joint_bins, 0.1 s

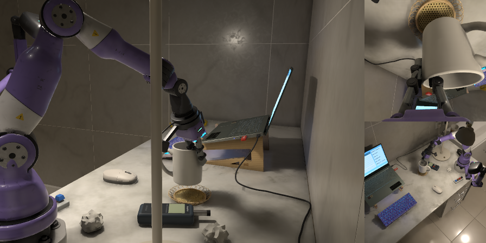R joints -4 17 107 -11 30 -13, 392 73 115, 40 19 -90, -42 91 0, 7. Camera 63 -537 356, 41 89 -21, 91 -42 1

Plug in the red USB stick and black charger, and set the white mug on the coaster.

129 129 128 128 127 127 0
